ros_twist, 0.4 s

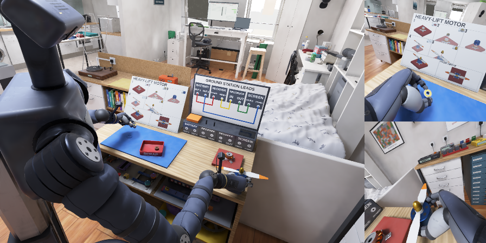R 697 -105 32, 67 52 -53, 61 -79 0, 50, tips 15 12 124, 23 77 126, 6 78 125, -10 43 56, -22 41 51. L 342 451 79, 69 -16 -71, -23 -97 0, 9, tips 15 -29 124, 15 -63 125, 7 -44 66, -9 -41 58, -21 -40 52. Camera 132 -578 712, 40 77 -51, 90 -43 5

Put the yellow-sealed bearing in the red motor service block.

right_twist: {linear: {x: 0.000, y: 0.000, z: 0.000}, angular: {x: 0.00, y: 0.00, z: 0.00}}
right_gripper: {position: 0.036}
right_thumb: {thumb_x: 0.000, thumb_y: 0.000, thumb_z: 0.000}
right_index: {index_x: 0.000, index_y: 0.000, index_z: 0.000}
right_middle: {middle_x: 0.000, middle_y: 0.000, middle_z: 0.000}
right_ring: {ring_x: 0.000, ring_y: 0.000, ring_z: 0.000}
right_little: {little_x: 0.000, little_y: 0.000, little_z: 0.000}
left_twist: {linear: {x: 0.158, y: -0.170, z: 0.036}, angular: {x: 0.01, y: 0.00, z: -0.37}}
left_gripper: {position: 0.000}
left_thumb: {thumb_x: 0.000, thumb_y: 0.000, thumb_z: 0.000}
left_index: {index_x: 0.000, index_y: 0.000, index_z: 0.000}
left_middle: {middle_x: 0.000, middle_y: -0.003, middle_z: -0.004}
left_ring: {ring_x: -0.002, ring_y: -0.002, ring_z: -0.001}
left_little: {little_x: -0.001, little_y: -0.002, little_z: -0.002}
